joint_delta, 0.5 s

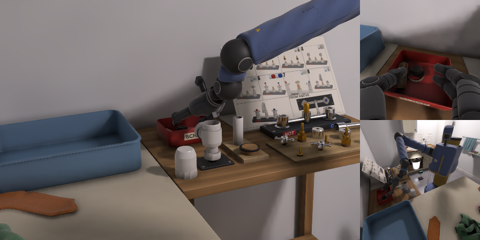R joints 119 19 -124 98 -58 -32 -95, 1009 -88 69, 82 -13 -57, -16 -99 0, 65, tips 0 -44 177, 15 43 178, -15 43 178. Torso joints 443. Base. Camera -66 778 513, 75 -58 -31, -62 -78 -5

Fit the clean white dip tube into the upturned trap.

R514506509503490518493490t500505500i500495500m500495500 B500500500
